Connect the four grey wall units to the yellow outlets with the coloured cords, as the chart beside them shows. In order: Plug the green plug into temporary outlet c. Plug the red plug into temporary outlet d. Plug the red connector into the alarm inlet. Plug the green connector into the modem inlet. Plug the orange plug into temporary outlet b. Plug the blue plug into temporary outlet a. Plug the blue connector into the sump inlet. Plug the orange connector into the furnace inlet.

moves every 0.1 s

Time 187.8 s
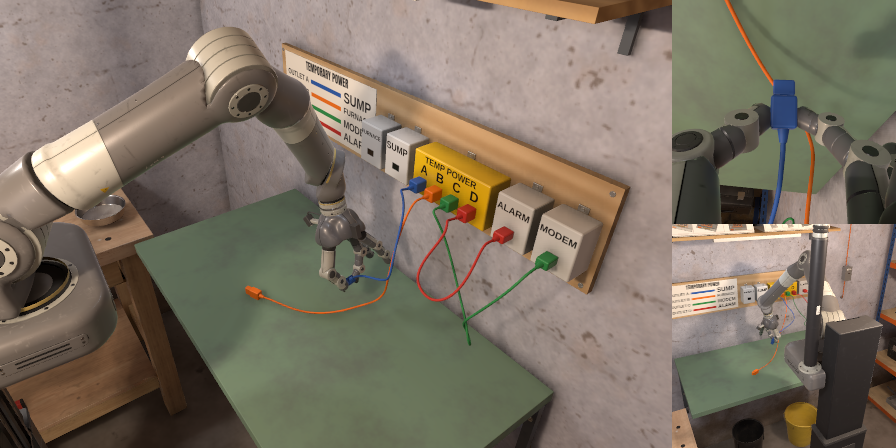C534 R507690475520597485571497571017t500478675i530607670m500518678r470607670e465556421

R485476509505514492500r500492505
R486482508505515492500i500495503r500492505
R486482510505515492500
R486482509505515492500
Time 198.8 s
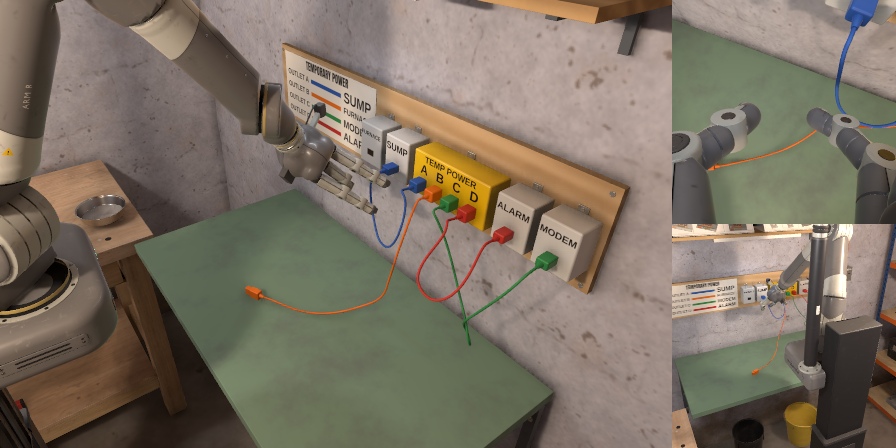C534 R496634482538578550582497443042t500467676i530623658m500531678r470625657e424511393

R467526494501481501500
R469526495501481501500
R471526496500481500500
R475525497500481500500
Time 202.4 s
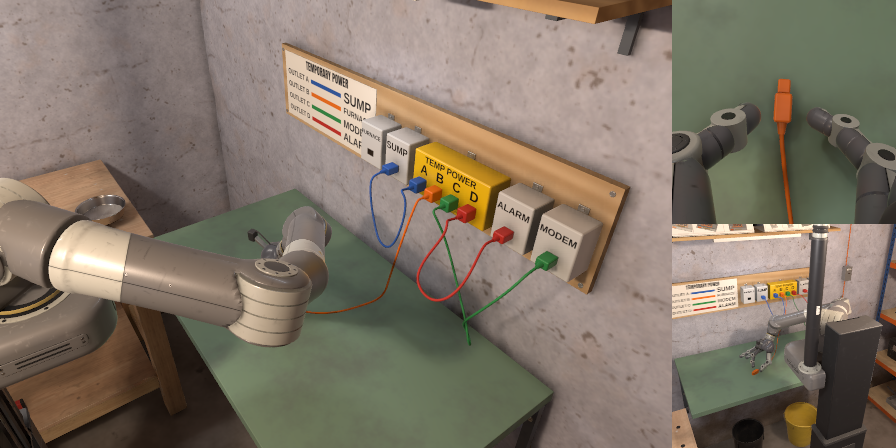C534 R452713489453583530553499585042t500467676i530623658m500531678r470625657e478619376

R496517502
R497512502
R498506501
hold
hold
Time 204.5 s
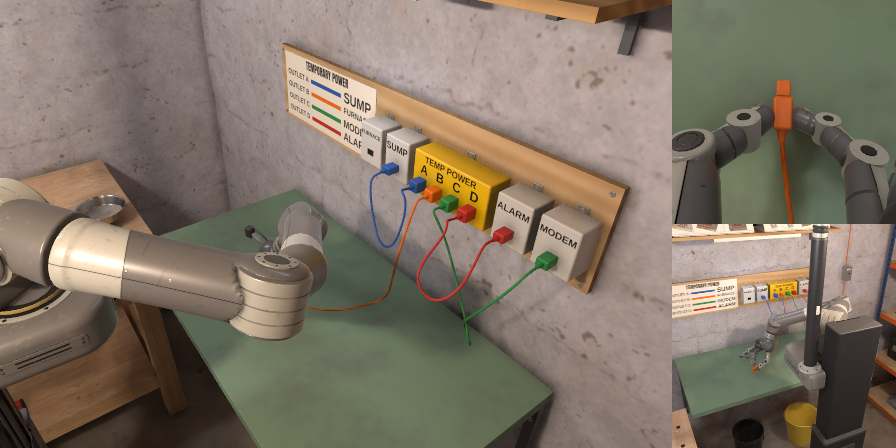C534 R452707489455584531554498584011t500481675i530616664m500515677r470619662e479616376

R508457499500504496500t500528486i500492506r500492506
R513452500501507492500i500492505m500457474r500492506e501459489
R516455502501509489500i500493505r500492505e499455489
R516461503501510487500i500494504r500492505e497453492
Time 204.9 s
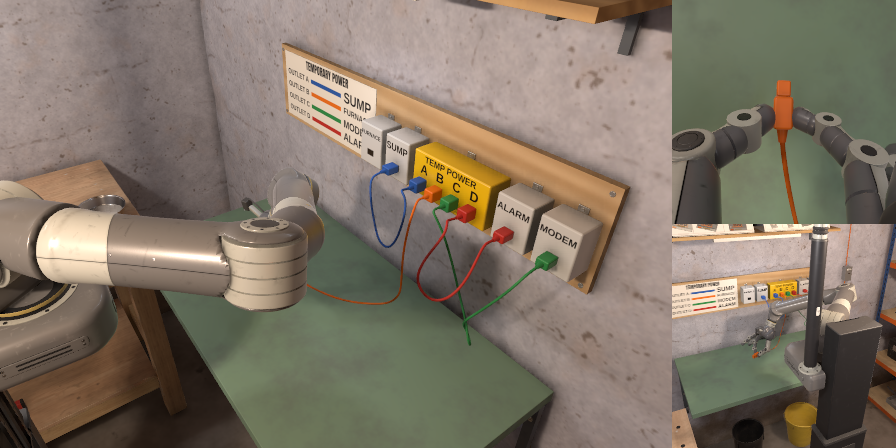C534 R458687490470588536562489578011t500481675i530608670m500515677r470609669e479598371

R517464505502511486500i500494504r500492505e495451497
R516466505502511486500i500497501r500492505e493452499
R516466505502511486500i500499500r500492504e491451502
R516467505502511486500i500499500r500495502e489452506
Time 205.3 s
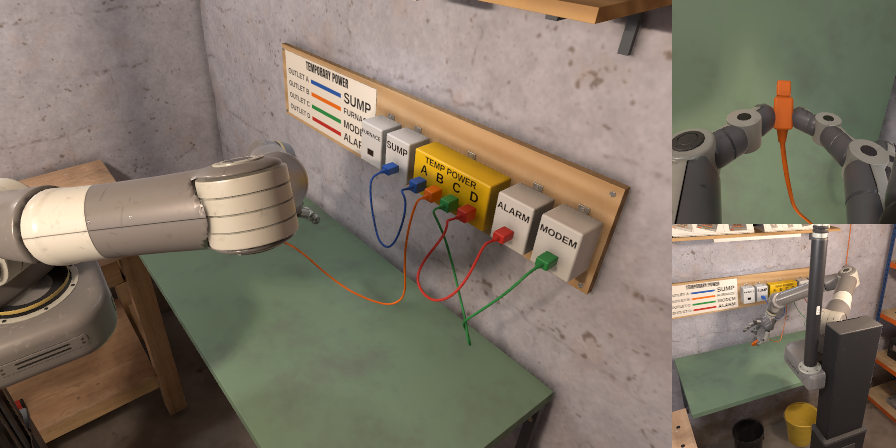C534 R466673492497591542570473566011t500481675i530604672m500515677r470600674e476576371

R516467505502512485500i500495502r500497501e488456508
R515469504502511486500r500496502e487461509
R509481502501506492500i500494503
R503494501500502497500i500495502
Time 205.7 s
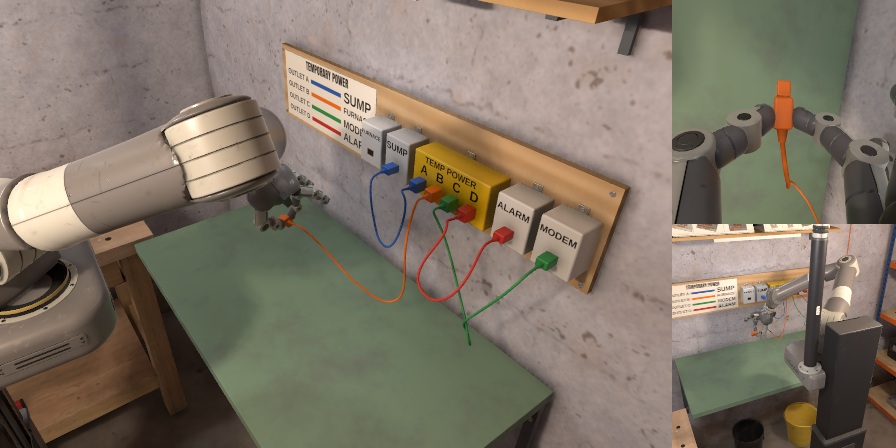C534 R471662493516589543573460556011t500481675i530598675m500515677r470596676e471561374

hold
hold
hold
R500499500
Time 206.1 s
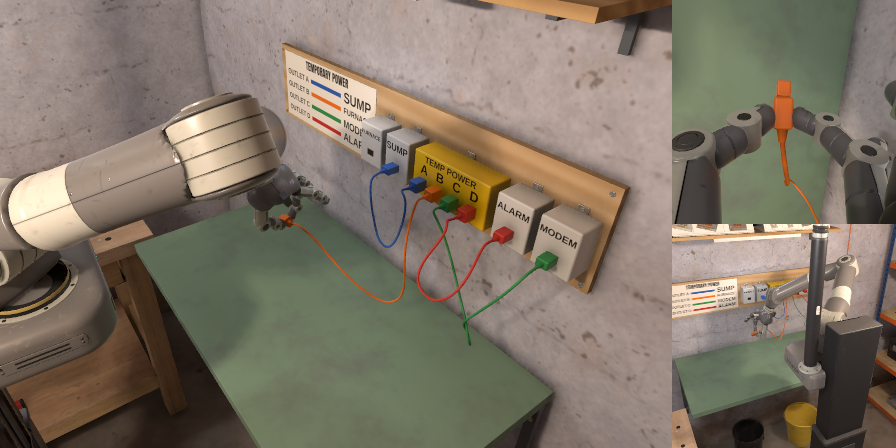C534 R471662493517589543573460556011t500481675i530595676m500515677r470595677e471560375

R503495501501503497500
R508486502501507491500
R510481503501510487500e490475517
R509483504501512485500e492479522
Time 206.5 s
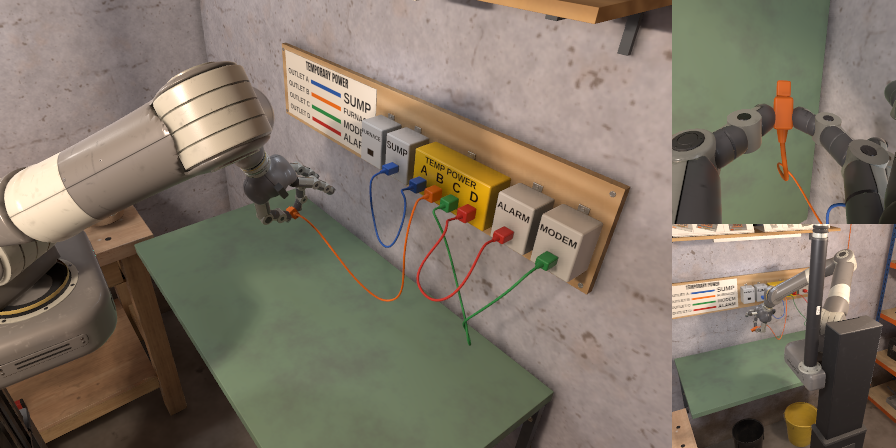C534 R475656494534585541572449547011t500481675i530595676m500515677r470595677e468554378

R509487504502512485500
R509489503502512485500
R509489503501512485500
R508490504501511485500e494489538
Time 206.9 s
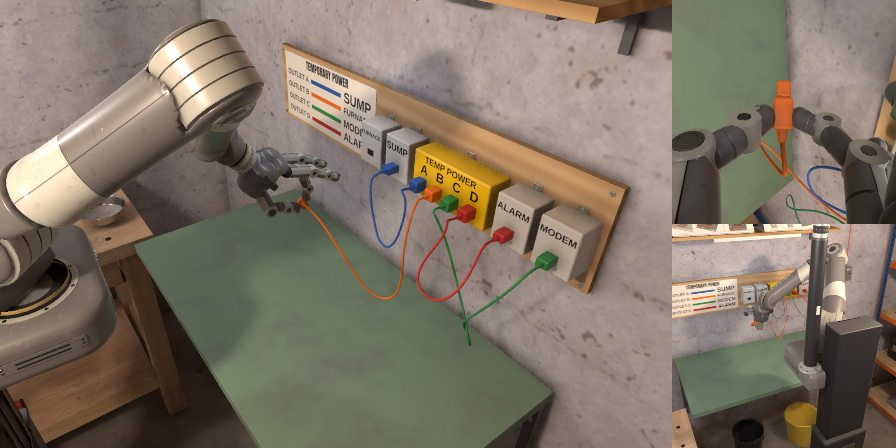C534 R480651496558573535566432532011t500481675i530595676m500515677r470595677e465546391

R508490504501512484500e494492540
R509490503501512484500
R509490503501512485500
R508490503501512485500
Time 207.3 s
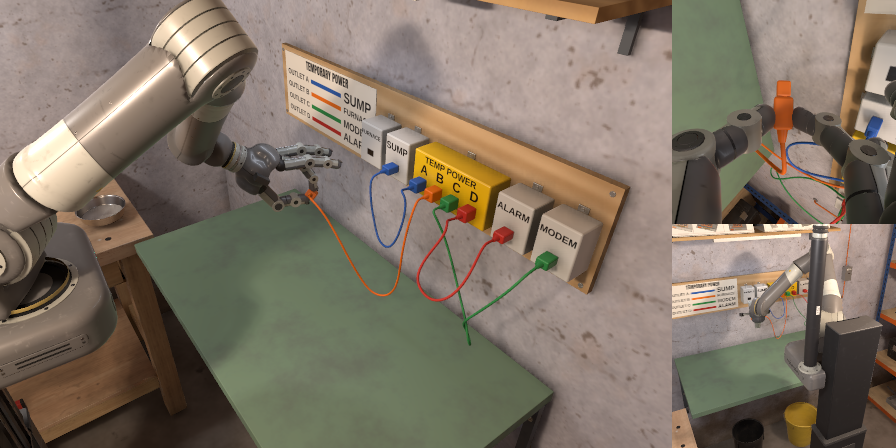C534 R484646497578557525554418519011t500481675i530595676m500515677r470595677e461543408

R509491503501512485500
R509491503501512485500e488505545
R509491503501513485500e488508544
R509491504501513485500
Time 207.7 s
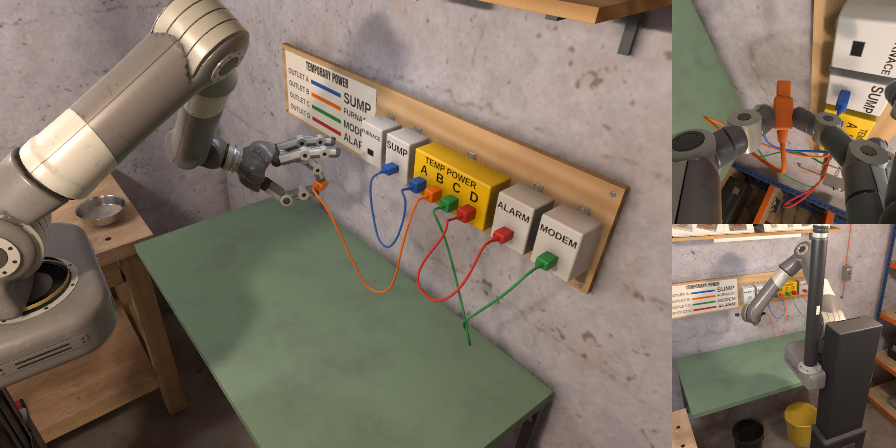C534 R489641498592538511537408508011t500481675i530595676m500515677r470595677e456544426

R510491504501512485500
R510491504501512485500
R511491504500513485500
R513491505500513485500
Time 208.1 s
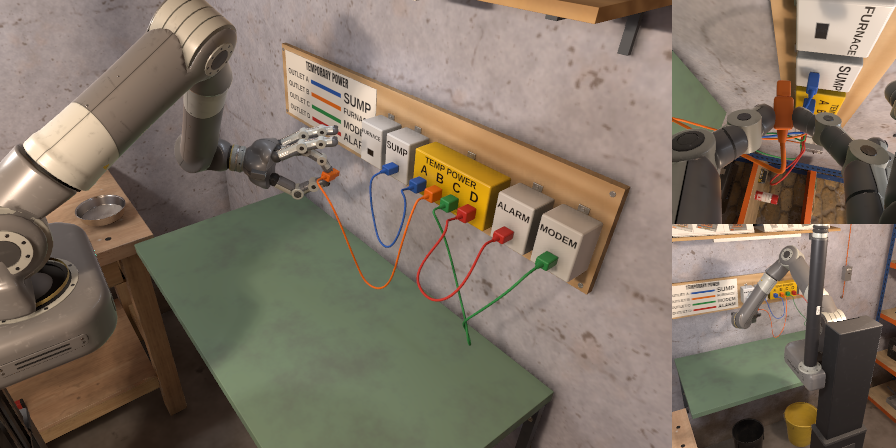C534 R494637500598517495517401501011t500481675i530595676m500515677r470595677e449548443

R518490510501511486500e489518530
R526489516501508490500e499520518
R529492516500505494500e505518509
R524494514
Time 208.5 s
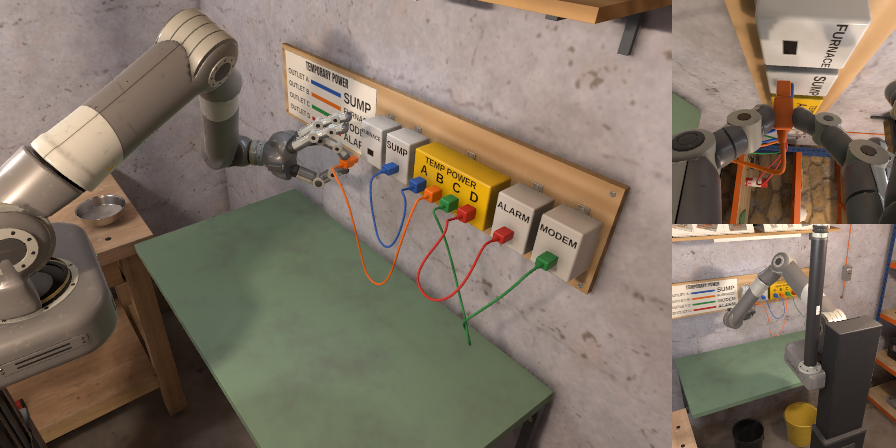C534 R504632506599504484504400499011t500481675i530595676m500515677r470595677e447556451

R515496510
hold
hold
hold
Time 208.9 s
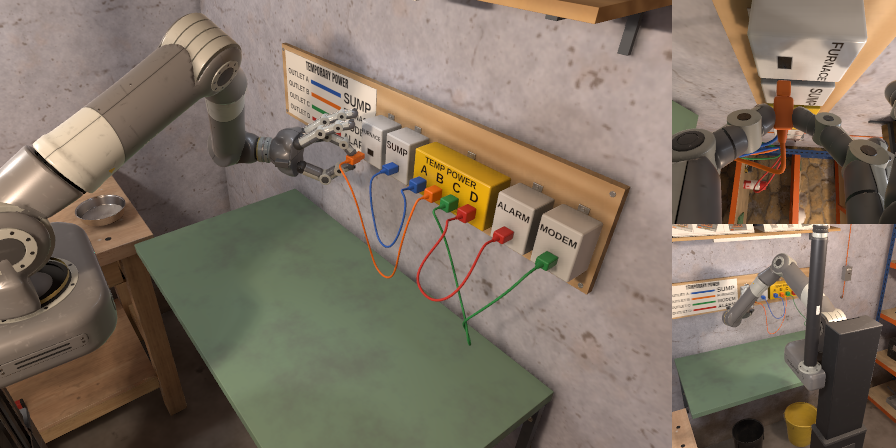C534 R507632508599504485504400499011t500481675i530595676m500515677r470595677e448557451

hold
hold
hold
hold
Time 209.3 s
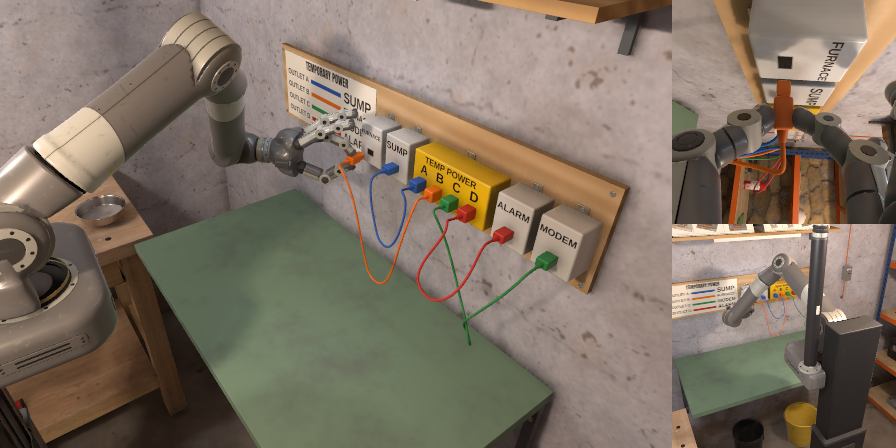C534 R507632508599504485504400499011t500481675i530595676m500515677r470595677e448557451

hold
hold
hold
R500500500
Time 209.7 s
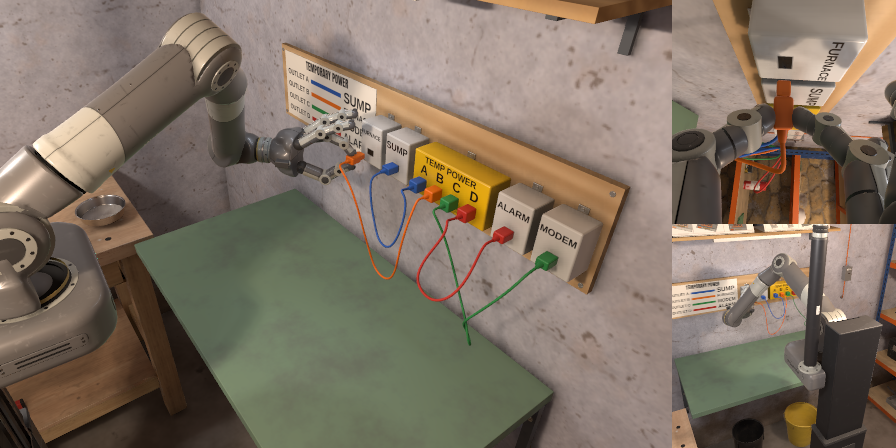C534 R507632508599504485504400499011t500481675i530595676m500515677r470595677e448557451

hold
R501500501500501500500
R503500502
R504501503
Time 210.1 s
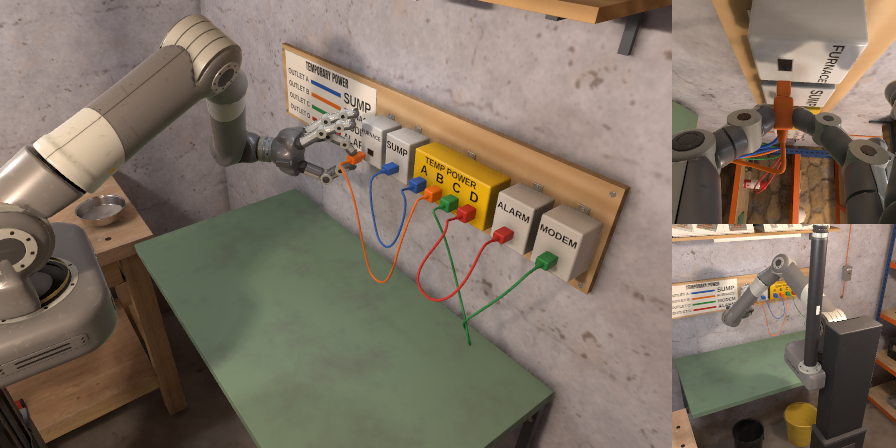C534 R508632509599504484504400499011t500481675i530595676m500515677r470595677e448558452

R504501503500501499500
R504500503
R504500503
R504500503501501500500
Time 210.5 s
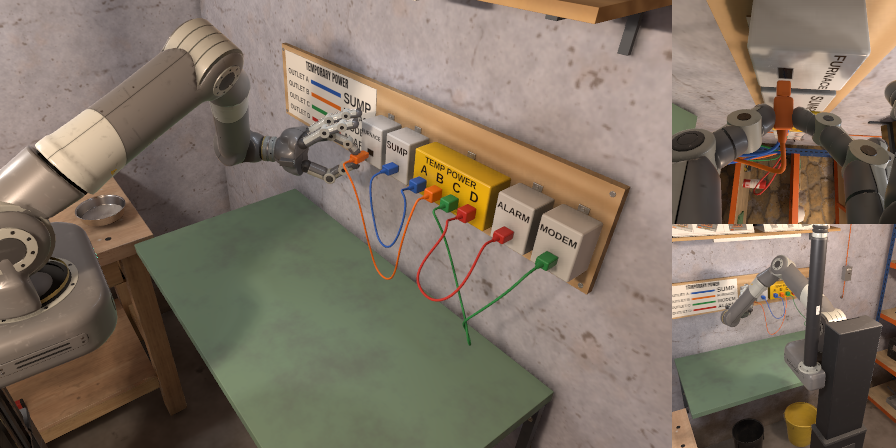C534 R509632510598503483503400499011t500481675i530595676m500515677r470595677e448560453

R504500502
R504500503
R504499503
R504499503
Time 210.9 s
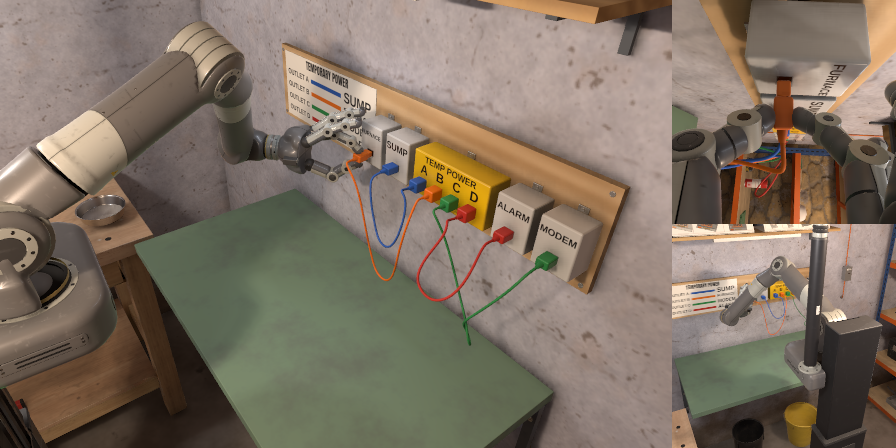C534 R511632512598503482503400498011t500481675i530595676m500515677r470595677e449561453

R504500502
R505500502e504505499
R505501503e504506499
R506501503e503505500
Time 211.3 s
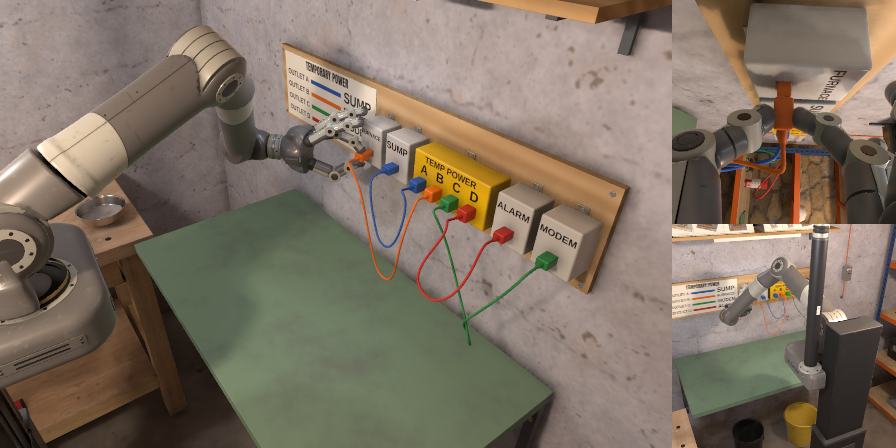C534 R512632512598503482503400498011t500481674i530595676m500515677r470595677e450562453

R507500505
R509500506
R509500506
R511500507
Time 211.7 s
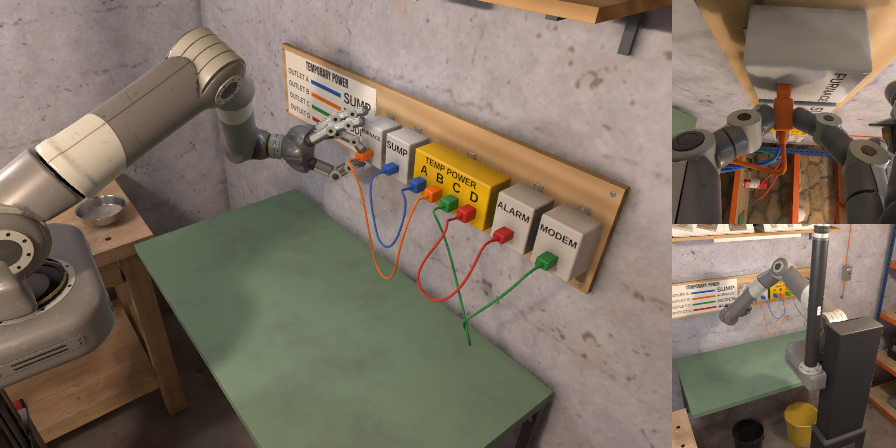C534 R513632513598503482503400499011t500481674i530595676m500515677r470595677e450563453

R503502502500500500500
R499501499
R500501498
hold
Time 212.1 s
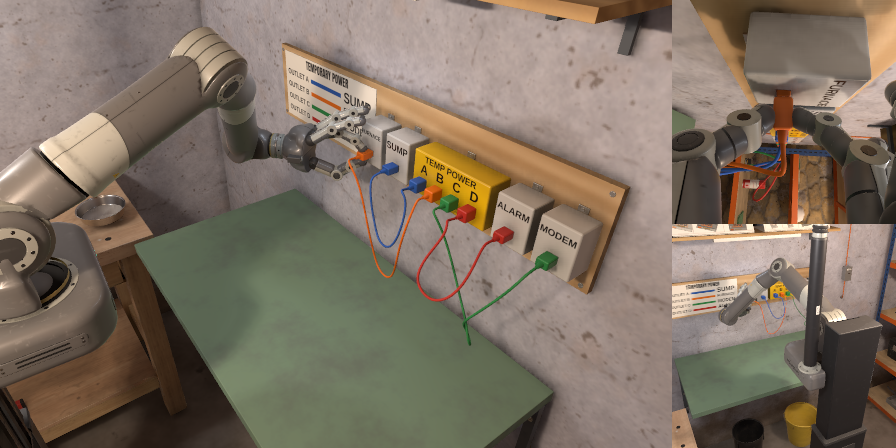C534 R513632514598502482502400499011t500481675i530595676m500515677r470595677e450563454

hold
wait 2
R501500499501499500500
R503500500502499498500
R504500502
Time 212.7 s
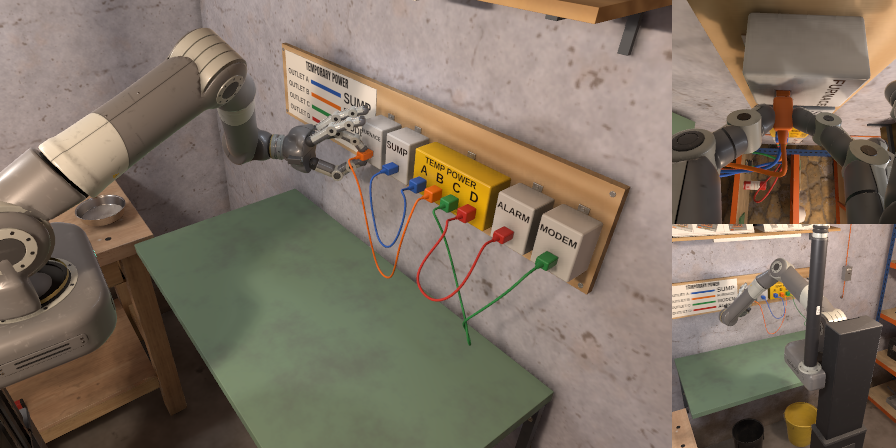C534 R513632514598501482500400498011t500481675i530595676m500515677r470595677e449564454

R506500502
R508499503
R510499504
R512499504
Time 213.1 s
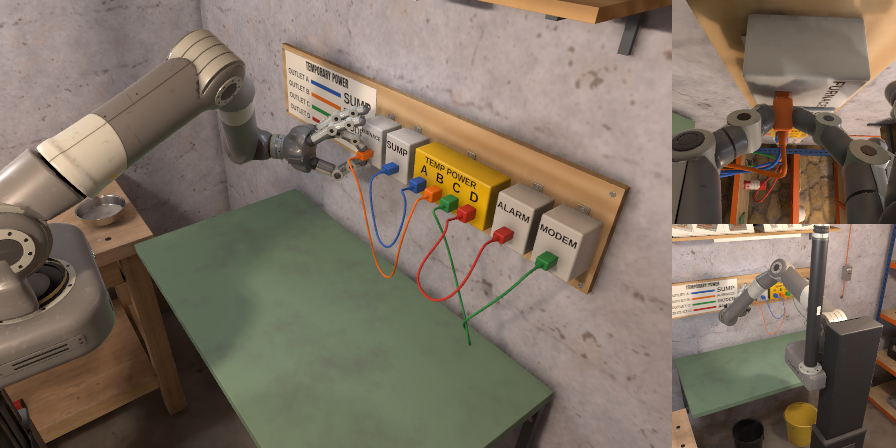C534 R514632514598501482501400498011t500481675i530595676m500515677r470595677e449564454

R513499505
R514499505
R514499505
R515498504
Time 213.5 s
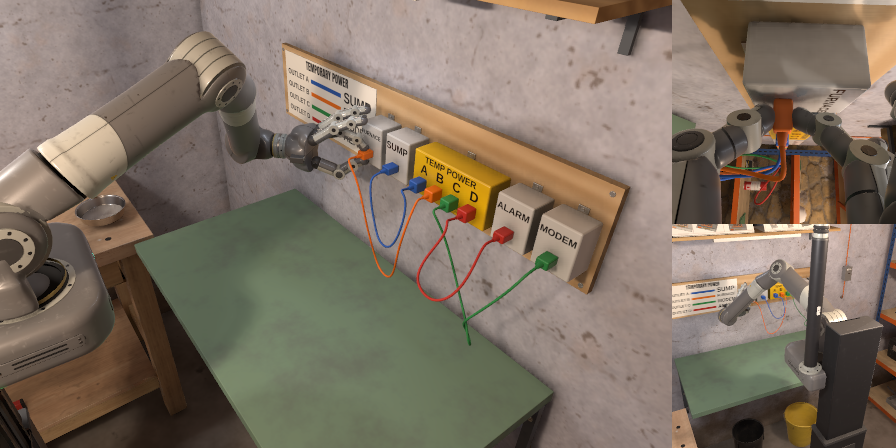C534 R515632515598501482501400497011t500481674i530595676m500515676r470595677e450565455

R503502501500500500500
hold
hold
hold
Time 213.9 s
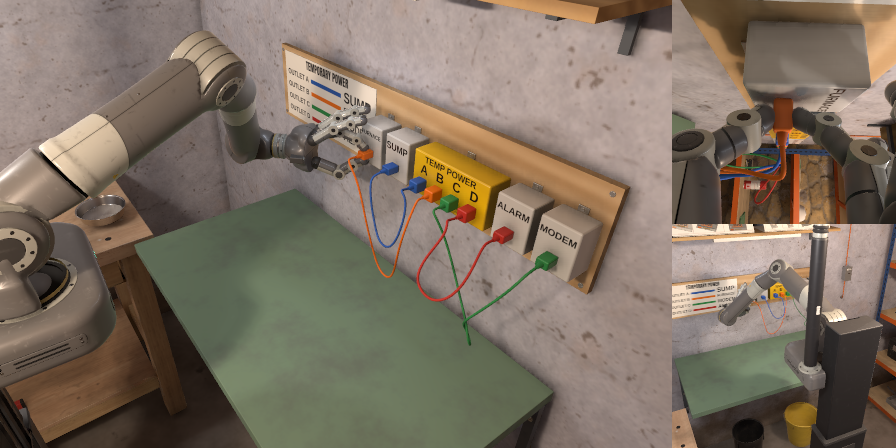C534 R515632515598501481500400497011t500481674i530595676m500515677r470595677e449565455

hold
R504501501
R502501501
R500500499
R499500498
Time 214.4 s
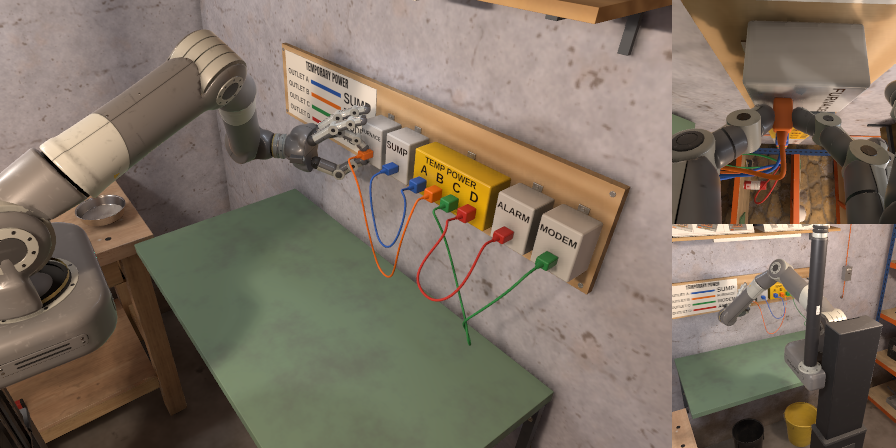C534 R514632515598501481500400497011t500481675i530595676m500515677r470595677e449565455

R499500498
hold
hold
R500500499t500518493m500473487
R501500500t500503499m500495499
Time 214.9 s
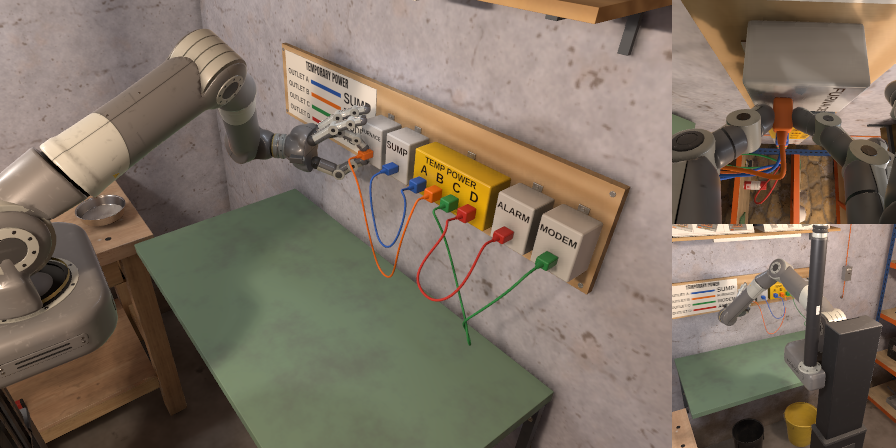C534 R514632515598501482501400497011t500480675i530595676m500515677r470595677e449564455

Rt500499500m500501500
R500500500500500500500t500498500m500502500
R496500500t500497500m500503500
R490500500t500494500i500505497m500507500r500505497
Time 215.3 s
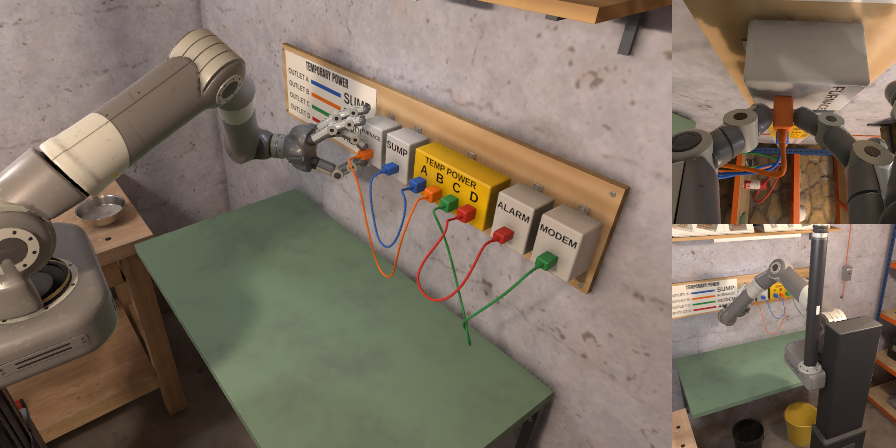C534 R513632515598501481501400497018t500477675i530595676m500518677r470595677e448564455

R481499500t500485500i500517491m500516500r500517491
R472499500t500489500i500520488m500514500r500519489e489493507
R464499497i500517489r500518488e485490508
R458500493t500497500i500513491r500513490e479486510
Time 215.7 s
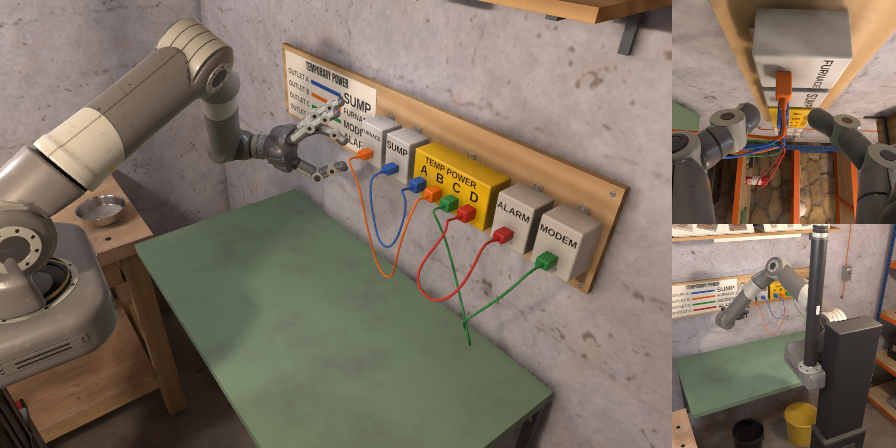C534 R500632514598501482501400497043t500466675i530615664m500533678r470614665e444561458

R457500487i500509494r500511491e476483510
R458499483i500506495m500500501r500508494e474482509
R460499479i500504497e474481507
R462500476i500502498
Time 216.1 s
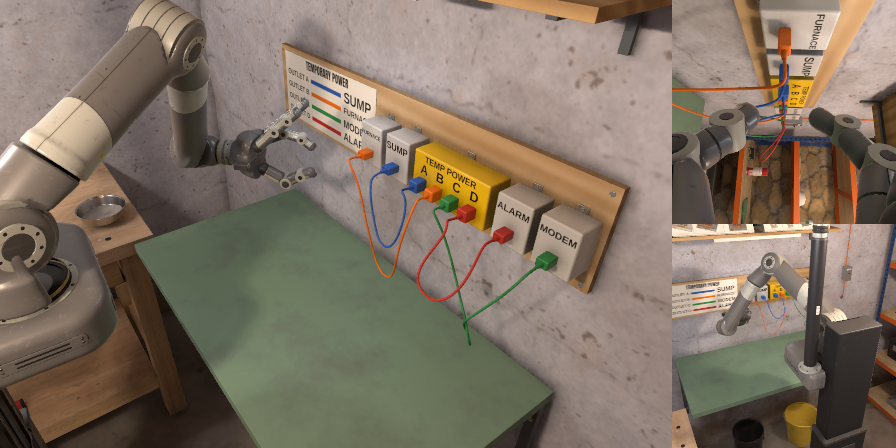C534 R482632506599501483501400497045t500465675i530621660m500533678r470625657e433553461

R466500476i500505496
R470500479
R477500484i500502498e484491503
R483500488e490495502
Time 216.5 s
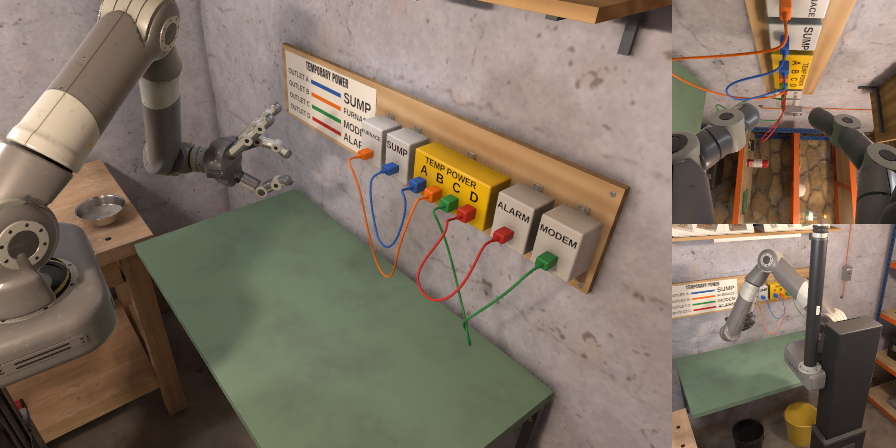C534 R470632498598501483501400497044t500465675i530625657m500533678r470624657e423547463

R492500493r500500499
hold
R500500500r500501499
Rr500505496
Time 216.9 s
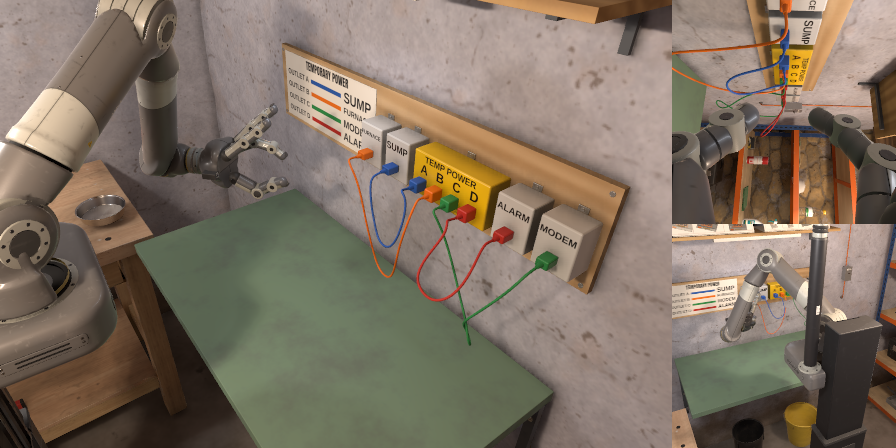C534 R469632497598501482501400497044t500465675i530624657m500533678r470621660e422546463

Rr500505496
Rr500503497
hold
hold
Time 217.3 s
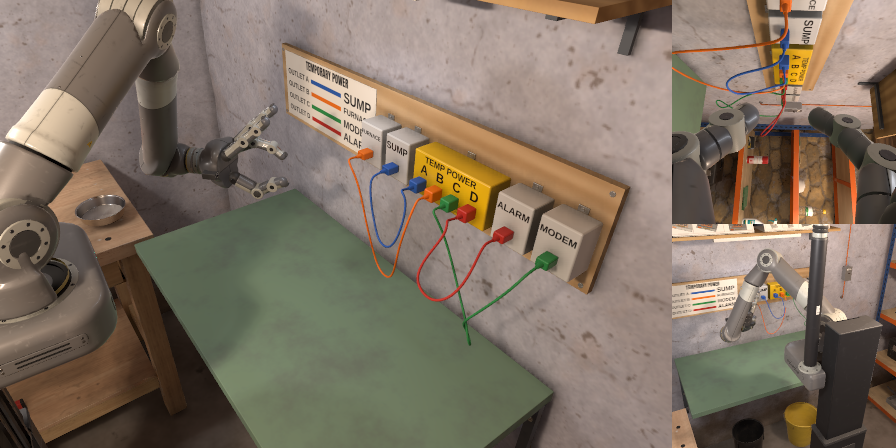C534 R469632497598501481501400497044t500465675i530624657m500533678r470623659e422546464

Rr500503497
hold
hold
hold
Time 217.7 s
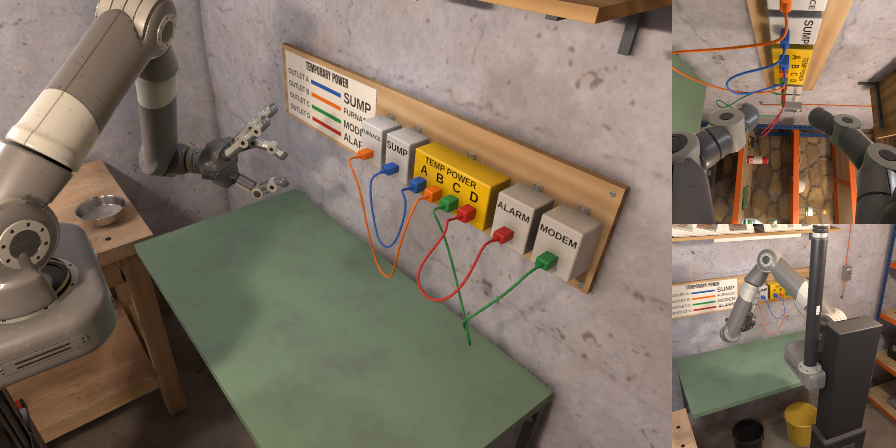C534 R469632497598501481501400497044t500465675i530624657m500533678r470623659e422546464

Rr500503497
hold
